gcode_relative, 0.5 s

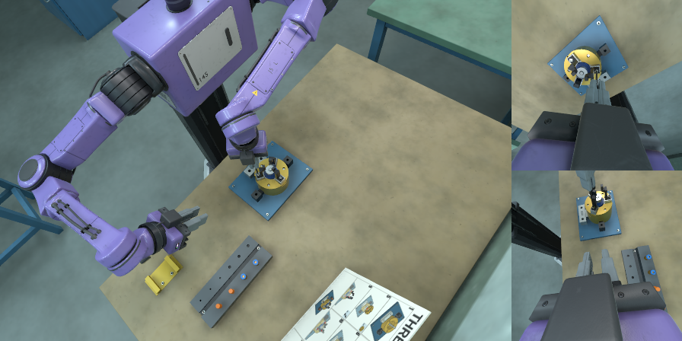R 383 -353 192, 0 71 -71, 100 0 0, 20. L 387 -149 173, 0 1 -100, -73 -68 0, 3. Base. Camera 715 -342 898, -38 22 -90, 74 66 -15

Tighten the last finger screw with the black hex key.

T1 G91 G1 X-0.2 Y0.3 Z-0.1
T2 G91 G1 X-0.2 Y0.4 Z-0.2 A-0.2 B0.1 C-60.9 S0.3
